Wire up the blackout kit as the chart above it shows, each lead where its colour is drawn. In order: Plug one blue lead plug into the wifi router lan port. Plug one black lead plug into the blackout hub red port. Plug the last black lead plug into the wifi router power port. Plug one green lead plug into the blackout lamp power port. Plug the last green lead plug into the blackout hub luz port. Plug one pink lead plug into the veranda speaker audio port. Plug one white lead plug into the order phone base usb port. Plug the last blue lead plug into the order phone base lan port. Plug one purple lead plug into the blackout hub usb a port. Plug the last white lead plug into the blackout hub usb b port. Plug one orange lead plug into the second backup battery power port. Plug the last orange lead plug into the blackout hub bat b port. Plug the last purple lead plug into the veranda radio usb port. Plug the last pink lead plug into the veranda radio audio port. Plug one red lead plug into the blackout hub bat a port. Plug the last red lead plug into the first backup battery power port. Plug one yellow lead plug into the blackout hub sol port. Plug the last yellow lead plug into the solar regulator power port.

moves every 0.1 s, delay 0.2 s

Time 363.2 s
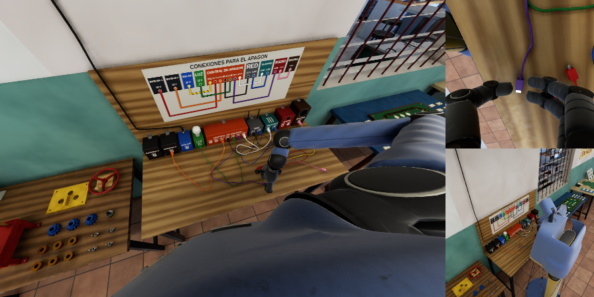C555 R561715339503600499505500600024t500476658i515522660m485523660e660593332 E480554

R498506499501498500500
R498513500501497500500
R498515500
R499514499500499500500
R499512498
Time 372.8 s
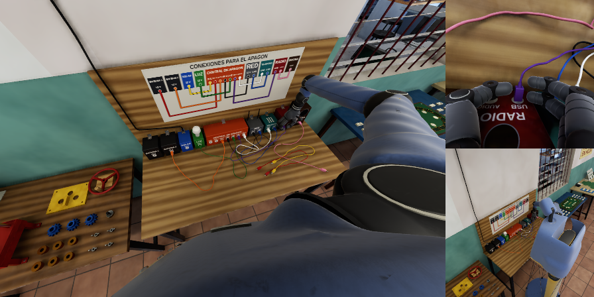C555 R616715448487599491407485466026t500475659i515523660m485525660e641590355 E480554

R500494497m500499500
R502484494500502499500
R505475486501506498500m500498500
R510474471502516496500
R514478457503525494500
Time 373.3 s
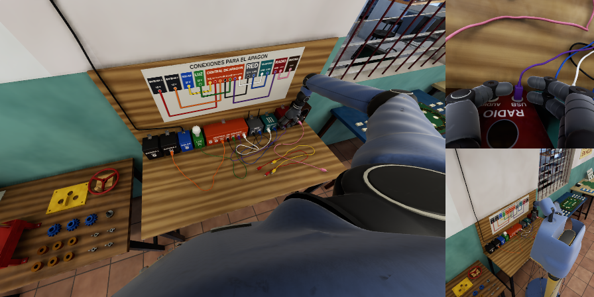C555 R617708444489599493405488473025t500476659i515522660m485523660e646586350 E480554

R521486449502533495500
R525494446500539498500
R528499445499542499500
R529500445499543499500
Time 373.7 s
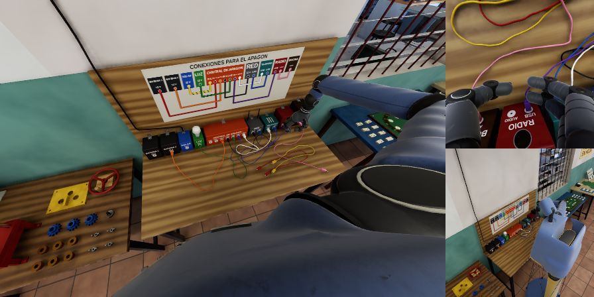C555 R625704427495600500401495515024t500476659i515522660m485523660e664577332 E480554

R529500444499543500500
R529500443499543500500
R528499444499543499500
R529500444498543499500
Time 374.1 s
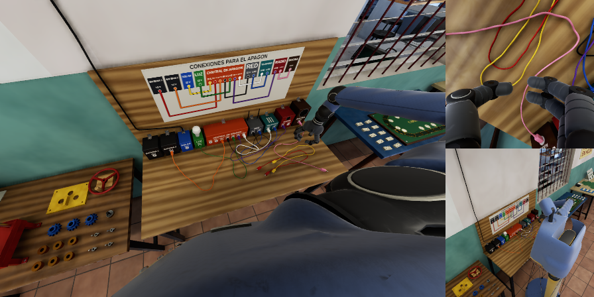C555 R637704403497600502430497572024t500476659i515522660m485523660e675563314 E480554

R529500445498543500500
R528501446498543500500e510473473
R526508449499540498500
R524518453499537495500
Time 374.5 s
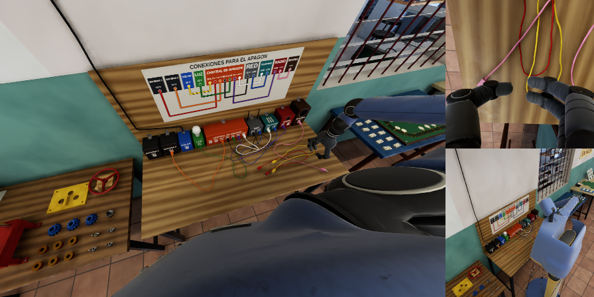C555 R650705381500600501487499599024t500476659i515522660m485523660e681548302 E480554

R518524464498527494500
R510522478498517494500
R504513489499509496500
hold
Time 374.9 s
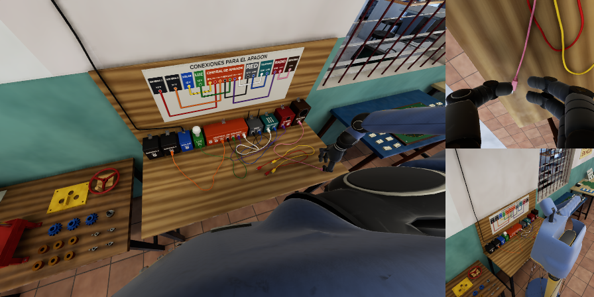C555 R658714366508600498529500596024t500476659i515522660m485523660e681547300 E480554

R500498498
hold
hold
hold
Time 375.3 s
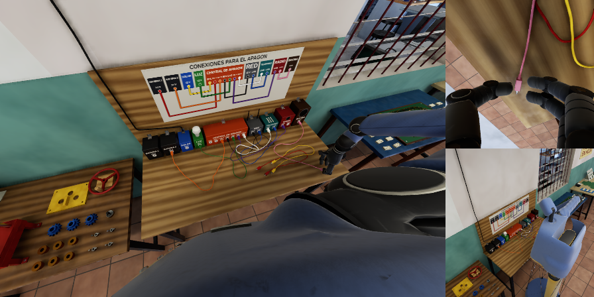C555 R659715365509600497531500595024t500476659i515522660m485523660e681548300 E480554

R498505500499499500500
R498511499499498500500
R498515499500498500500
R499514498
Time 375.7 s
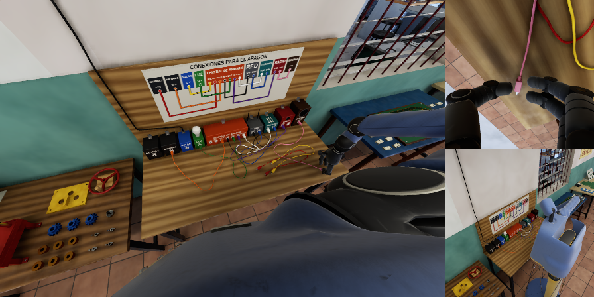C555 R658718365509600496530501595024t500476659i515522660m485523660e681550302 E480554

R499512498
R500508499
R500504499
Ri500501502
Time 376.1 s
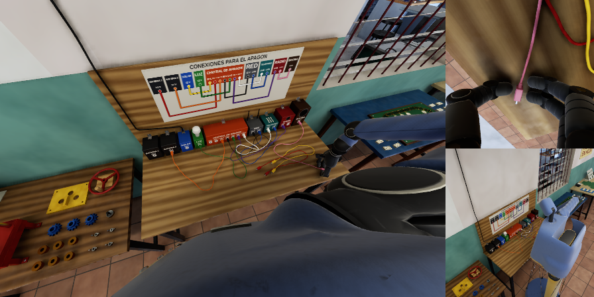C555 R658724365509600497529500596024t500476658i515522658m485523660e680553303 E480554

hold
Rt500499501i500501503
Rt500503500i500498502m500496500
Rt500504501i500497502m500495500
Rm500495500
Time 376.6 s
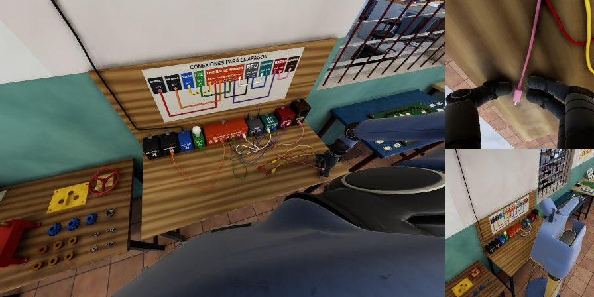C555 R659724365509600497529500596021t500478658i515521658m485521660e680553304 E480554

Rt500503501i500497502m500495500
Rt500503501i500497502m500495500
Rm500495500
Rt500503500i500497501m500495500
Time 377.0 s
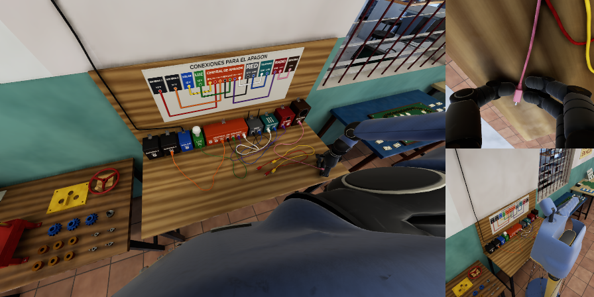C555 R659724365509600497529500596013t500482658i515517658m485516660e680553304 E480554

Rt500498500i500497501m500499500
Ri500497502m500501500
Ri500497502
Ri500497502
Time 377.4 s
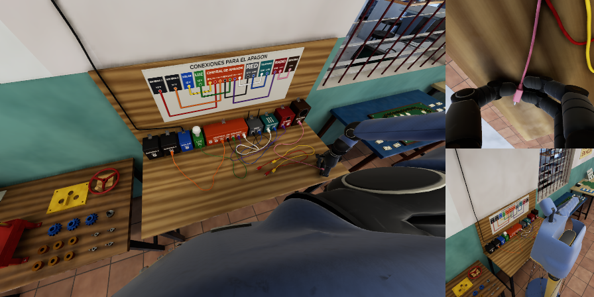C555 R659724365509600497529500596010t500481658i515514658m485514660e680553304 E480554

Ri500497502
Ri500497502
Ri500497502
Ri500497502
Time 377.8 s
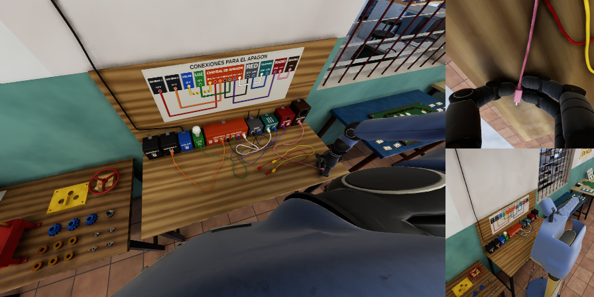C555 R659724365509600498529500596010t500481658i515511659m485514660e680553304 E480554

Ri500497502
Ri500497502
Ri500496502
Rt500501500i500501501
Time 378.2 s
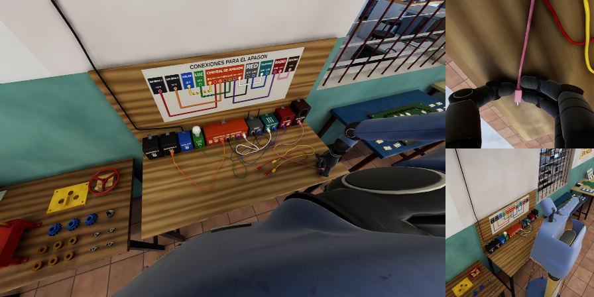C555 R659724365509600498529500596009t500481658i515509659m485515660e680553304 E480554

Rt500505498i500499499m500496498
Rt500509496i500496498m500493496
Rt500511495i500493497m500490495
R499501498m500491496
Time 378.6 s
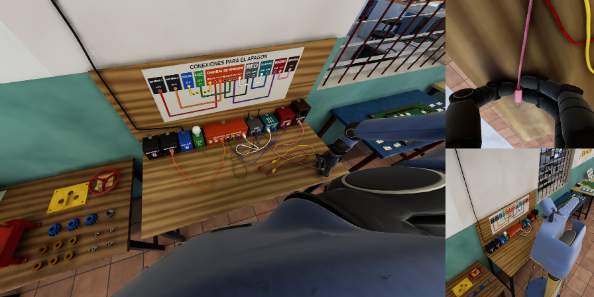C555 R659724365509600497529500596007t500483657i515509658m485514660e680553304 E480554

hold
hold
R498490498i500492498
R497478500500497500500
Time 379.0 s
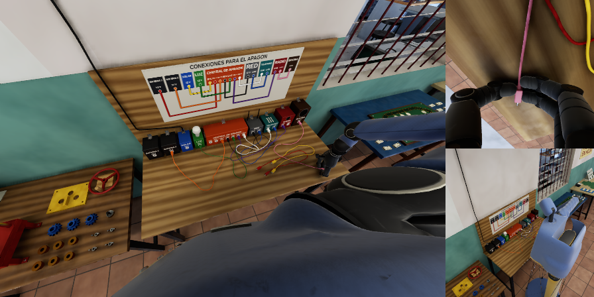C555 R659724365509600497529500596005t500484657i515509658m485513660e680553304 E480554

R490464510500489501500t500509496i500493497m500492496
R481456518500479502500t500507497i500494498m500493497
R474453526500471503500t500508497
R471454532500467504500t500509496i500493497m500492496
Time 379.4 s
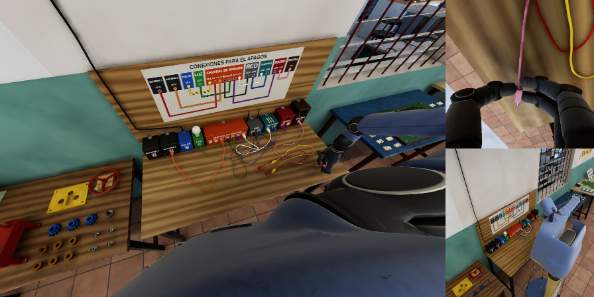C555 R654711369508600499513500599005t500483658i515509659m485513660e681547300 E480554

R470458537499463504500t500510495i500492496m500491496
R472464541499460504500t500511494i500491495m500490495
R477476545499459503500
R482488549499458501500
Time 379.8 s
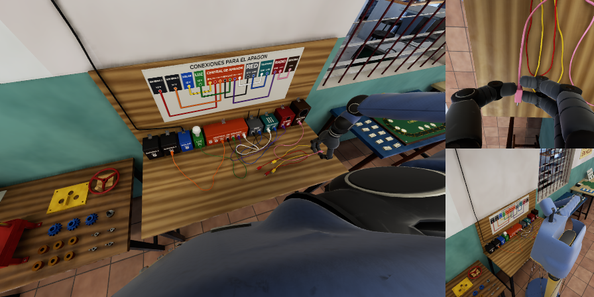C555 R641692387501600501454500589005t500484658i515509660m485513660e681548302 E480554

R485499553500457500500
R488506554500457500500
R490509554500458500500
R490511552501459500500
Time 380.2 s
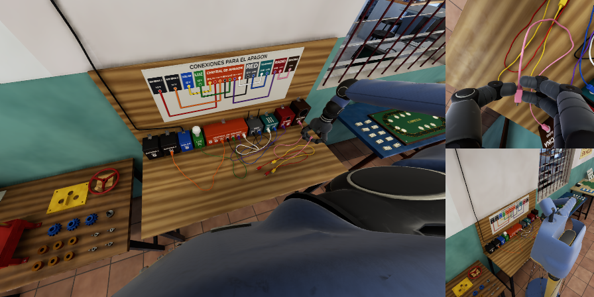C555 R635693410499600500410499543005t500484658i515509660m485513660e675562315 E480554

R491518550503463505500e476531535
R493528547504468510500e475529534
R495535543504475513500
R495539537502480515500
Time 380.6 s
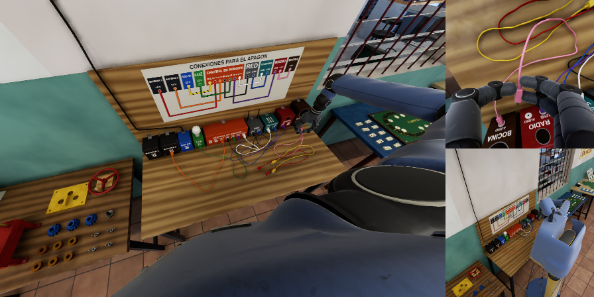C555 R633701428491600499400491497005t500484658i515509660m485513660e665576330 E480554

R495531531501485513500e462527540
R494521525501488508500e463518537
R497508514502493503500
R498501503501497500500
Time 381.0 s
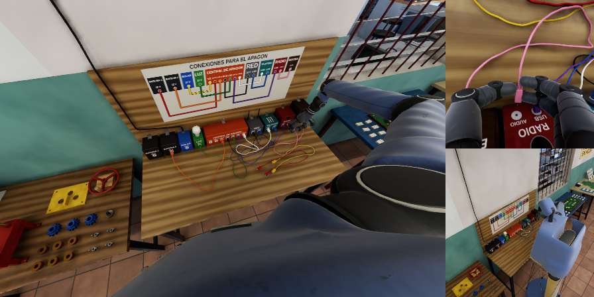C555 R630714442472596495408472473005t500484658i515509660m485513660e651587345 E480554

Rt500510495i500492496
Rt500508497i500494497m500493497
hold
Rt500508496i500493497
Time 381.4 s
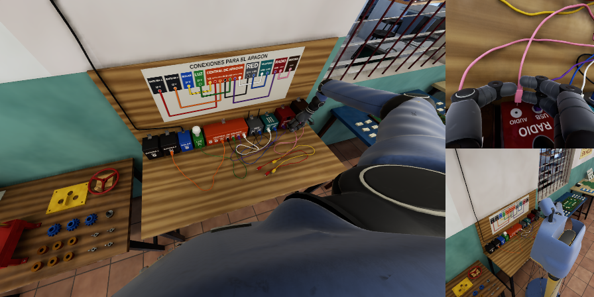C555 R630715444472596495409472470005t500484658i515509660m485513660e649587347 E480554

R499499499m500492496
hold
R499498499
R498498502501501502500
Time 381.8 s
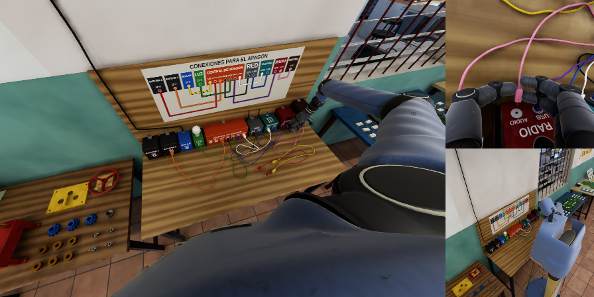C555 R629715444473596495409472470005t500484659i515509661m485513661e649587346 E480554

R496499506501502503500
R496499507501502502500
R496498506
R497497504
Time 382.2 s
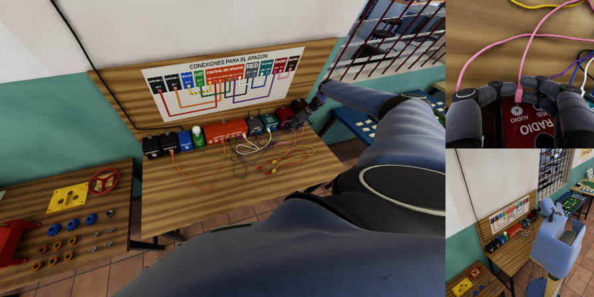C555 R628716446470595497409470472005t500484659i515509661m485513661e648589348 E480554

R497497503
R498498503
R499498503
R498498503
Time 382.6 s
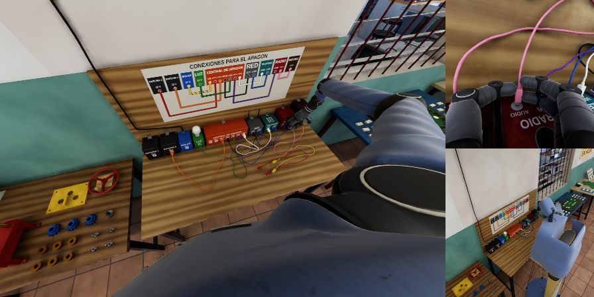C555 R628715449470595497409470472005t500484659i515509661m485513661e646589350 E480554

R498498504i500492496m500491496
R498498505t500510495i500492495m500490495
R497498505t500511494i500491495
R496498505m500489494
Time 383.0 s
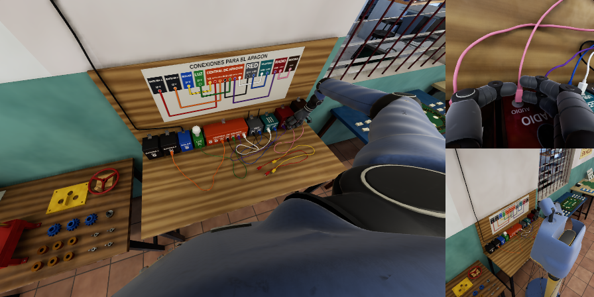C555 R628715451470595497409470472005t500484659i515509660m485514661e644590352 E480554

R496498507
R496498508
R496498508
hold
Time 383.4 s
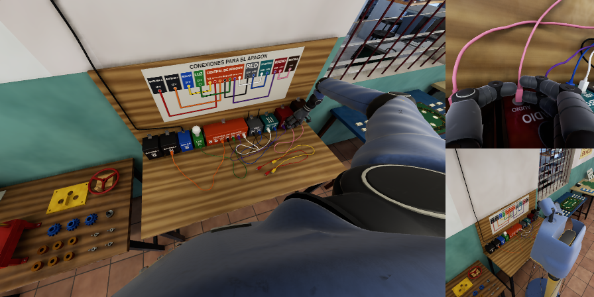C555 R627715453470595497409470472005t500484658i515509660m485514661e641590354 E480554

hold
R498498501
R499498497
R499498497
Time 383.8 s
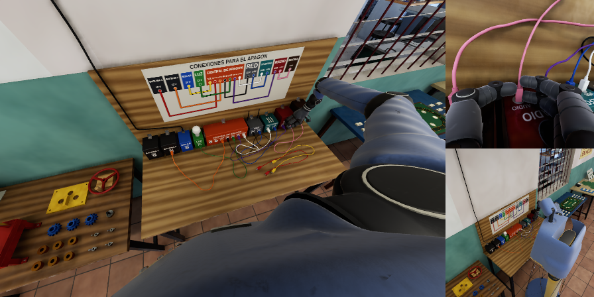C555 R627715453470595497409470472005t500484658i515509660m485514661e642590354 E480554

hold
hold
hold
Rt500507496i500496497m500494496
Rt500498499i500506499m500503498
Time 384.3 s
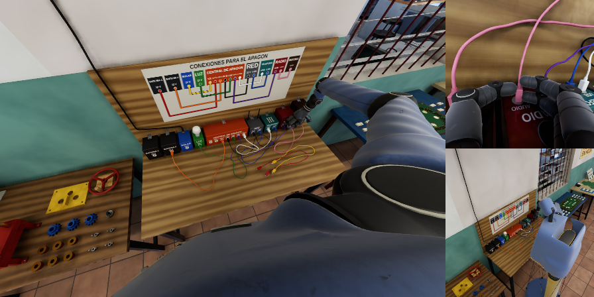C555 R627715452470595497409470472005t500484658i515509660m485513661e643590352 E480554

Rt500493501i500511499m500508499
Rt500492502i500512500m500509500
Rt500494501i500510501
Ri500505500m500503500
Rt500500499i500502500
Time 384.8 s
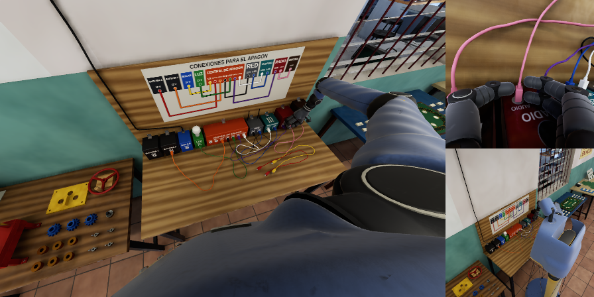C555 R627715452470595497409470472023t500476660i515521660m485522660e643590352 E480554

hold
hold
R500496497
R503487493500498499500
R505477488501496496500
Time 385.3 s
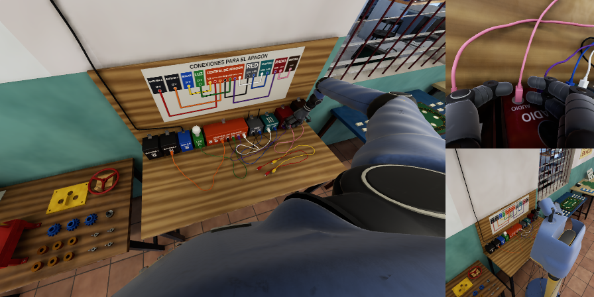C555 R627715451470595497409470472024t500476659i515523660m485523660e643590352 E480554

R498474477502489492500
R491476465502482488500
R477483458503476489500
R464491455502471493500
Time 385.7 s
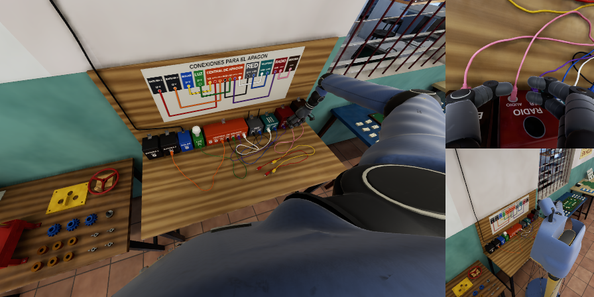C555 R626705441484599496413484453024t500476659i515523660m485523660e653582344 E480554

R457498452501468496500
R456500452501467498500
R455500452501467499500
R455499452501467499500
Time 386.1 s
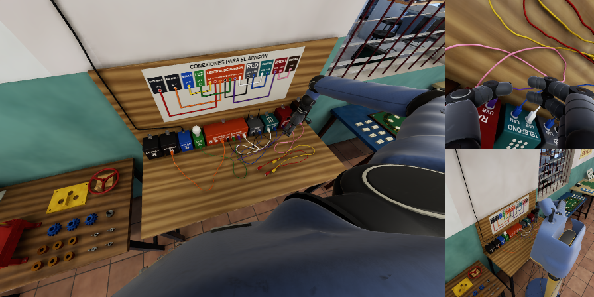C555 R611704423492600494438491422024t500476659i515523660m485523660e660577337 E480554

R455499451501467499500
R455499452502468499500
R455499452502468499500
R455499451502467500500
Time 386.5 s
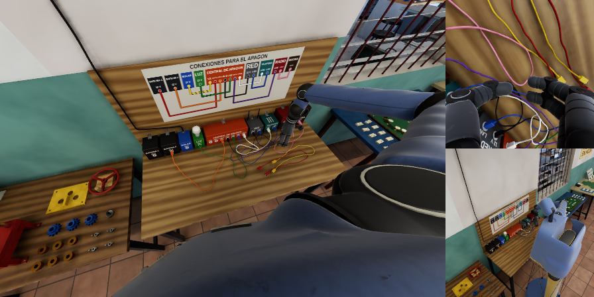C555 R590704401498600495488495401024t500476659i515523660m485523660e662577335 E480554

R456499452502468500500
R456500452502468501500
R458508455501469502500
R462518459500472503500e492513507
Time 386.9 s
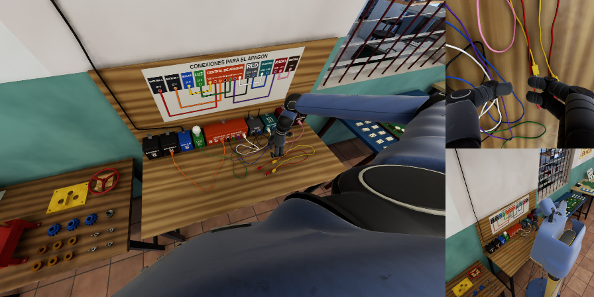C555 R571705381500600499536499407024t500476659i515523660m485523660e661580336 E480554

R470522468499479503500
R481521479499486503500
R490515487499492502500
hold
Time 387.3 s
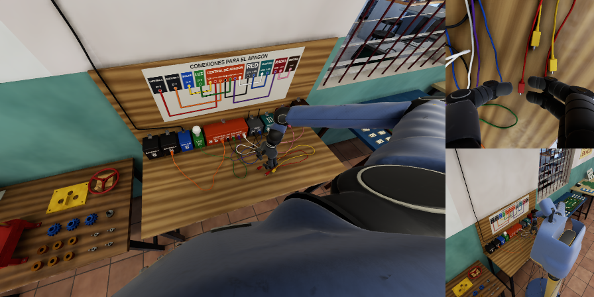C555 R560714369497600498561500421024t500476659i515523660m485523660e657586339 E480554

hold
hold
hold
hold
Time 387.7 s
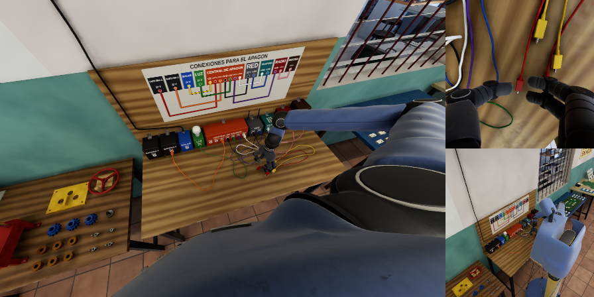C555 R560715369497600497562500421024t500476659i515523660m485523660e656587339 E480554

R489501493
R480503486
R478506485500499500500
R481509487
R489512492
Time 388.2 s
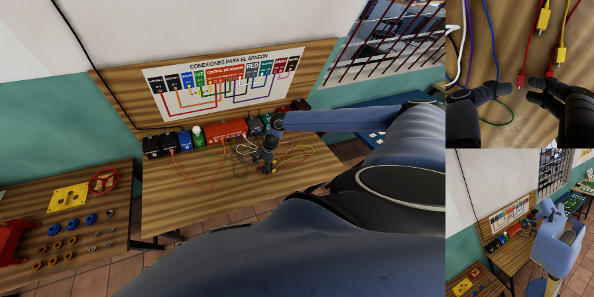C555 R554716366496600497562500421024t500476659i515523660m485523660e653591342 E480554

R496513496
R500510499
R501506500
R508502504
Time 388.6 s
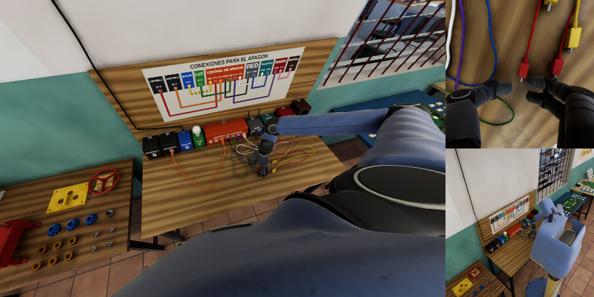C555 R551722363497600497562500422024t500476659i515523660m485523660e651594343 E480554

R516500509
R521499512
R520499511
R512500507i500500501
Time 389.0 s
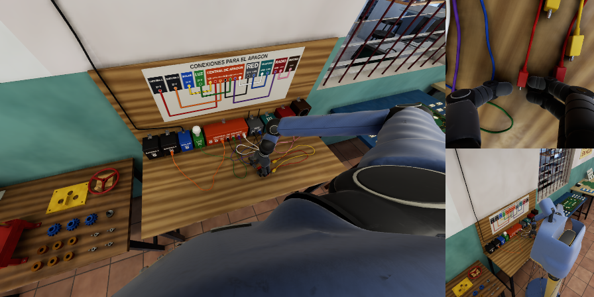C555 R556723366497600497562500422024t500476659i515523660m485523660e654592341 E480554

R504502502
R499502499
hold
hold
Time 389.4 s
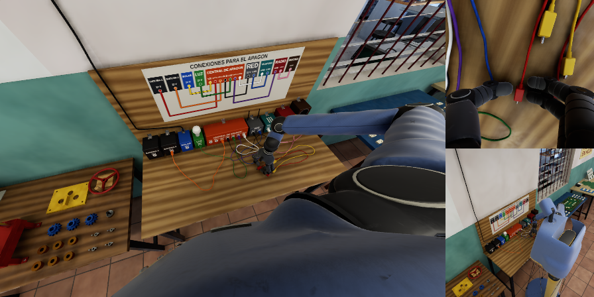C555 R560724369497600497562500422024t500476658i515522659m485523660e655591340 E480554

Rt500504500i500496501m500495500
hold
Rt500504500m500495500
Rt500503500i500497501m500495500
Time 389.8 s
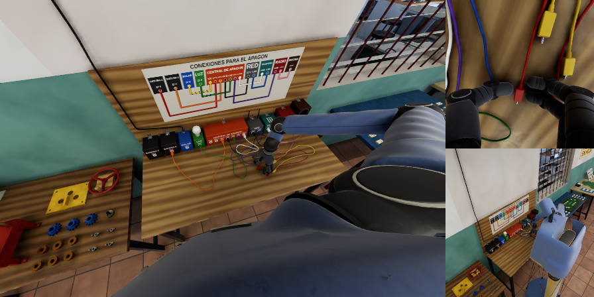C555 R560724369497600497562500422017t500480658i515519659m485519660e655591340 E480554

Ri500497501m500495500
Rt500503500i500497501m500495500
Rt500498500i500497501m500501500
Ri500497501
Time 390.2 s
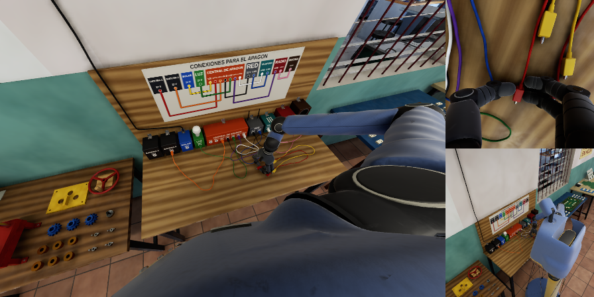C555 R560724369497600497562500422012t500482658i515516659m485515660e655591340 E480554

Rt500498501i500497501
Ri500497501
Ri500497501
Ri500497501
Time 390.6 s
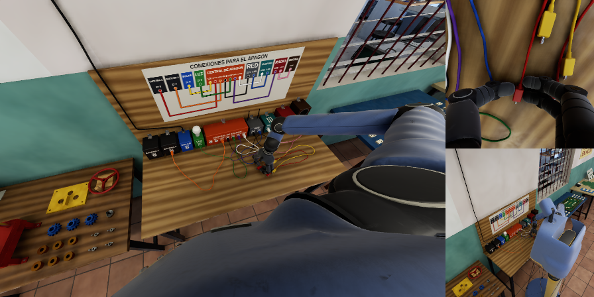C555 R560724369497600497562500422013t500480658i515514659m485516660e655591340 E480554

Ri500497501
Ri500497501
Ri500496501
hold
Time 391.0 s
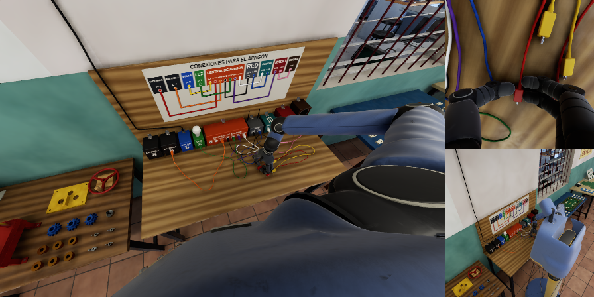C555 R560724369497600497562500422011t500480658i515511659m485517660e655591340 E480554

Ri500496501
Ri500496501
hold
Rt500501500i500501501
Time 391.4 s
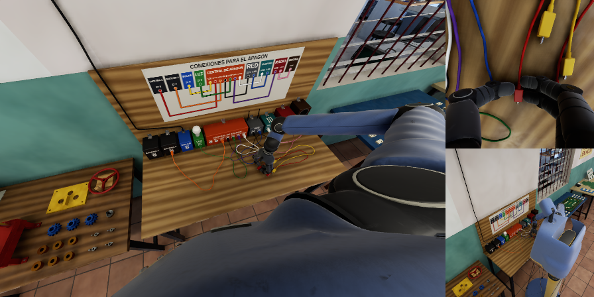C555 R560724369497600497562500422010t500480658i515508659m485517660e655591340 E480554

Rt500506498i500498499m500496498
Rt500509496i500495497m500493497
Rt500511495i500492496m500491496
Rt500510495
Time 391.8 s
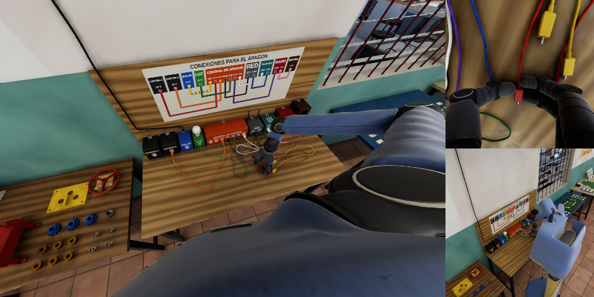C555 R560724369497600497562500422008t500482657i515509658m485516659e655591340 E480554

hold
hold
Ri500492497
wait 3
R499490499
R497477501500502500500e504488500
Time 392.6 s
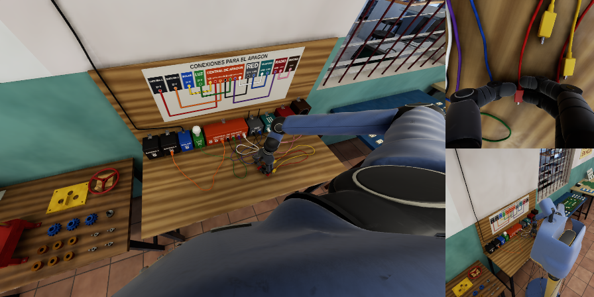C555 R560724369497600497562500422007t500483657i515508658m485515659e655591340 E480554

R493462509500508500500e501485504
R487452518501515499500t500509496e497486509
R483448526501520498500t500510495i500491496m500491496
R480448530500524498500
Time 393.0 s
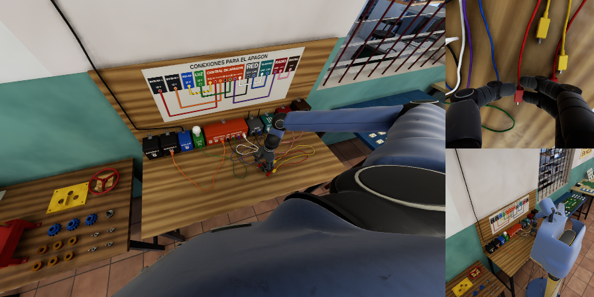C555 R557710373496600499553501415007t500483658i515508659m485515659e655586341 E480554

R477449533500527498500
R472453532500530497500t500511495
R463467527499534498500e465499535
R452482522499538498500e457496541
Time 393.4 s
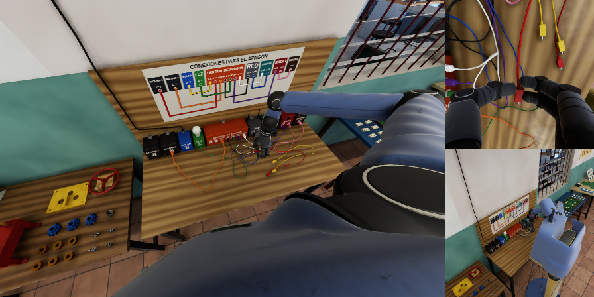C555 R550691385498600500522501402007t500483658i515508660m485515660e648583350 E480554

R445498516500539498500e451491544
R441509511500539499500e447484544
R441516507501539499500e444481542
R441519506502539499500e438477541
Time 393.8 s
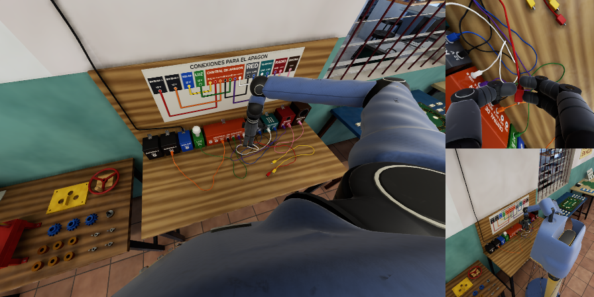C555 R530687394500600500467500406007t500483658i515508660m485516660e627580369 E480554

R446523502504534497500e433488536
R452527498506528494500e430507529
R458531497508524491500e430523522
R466532503508520489500e428526517
